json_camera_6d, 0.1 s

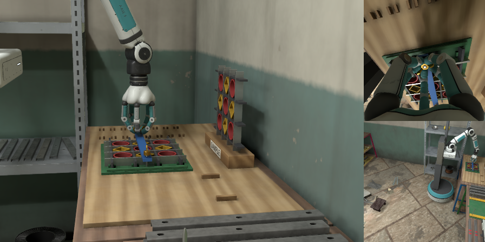R -141 29 1488, -2 98 21, 56 18 -81, 15, tips 0 -13 144, 13 -6 144, 10 13 145, -10 14 145, -13 -6 144. Base. Camera 414, 1 -98 -21
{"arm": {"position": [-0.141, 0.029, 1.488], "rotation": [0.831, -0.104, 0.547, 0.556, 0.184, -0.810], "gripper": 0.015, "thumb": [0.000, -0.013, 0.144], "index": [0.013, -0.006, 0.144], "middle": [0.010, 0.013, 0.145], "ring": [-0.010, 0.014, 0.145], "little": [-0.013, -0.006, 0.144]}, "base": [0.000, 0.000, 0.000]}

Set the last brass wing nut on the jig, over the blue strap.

{"arm": {"position": [-0.140, 0.031, 1.489], "rotation": [0.992, -0.010, 0.128, 0.127, 0.211, -0.969], "gripper": 0.000, "thumb": [0.000, -0.010, 0.143], "index": [0.010, 0.000, 0.142], "middle": [0.002, 0.004, 0.139], "ring": [-0.003, 0.005, 0.139], "little": [-0.009, 0.000, 0.142]}, "base": [0.000, 0.000, 0.000]}
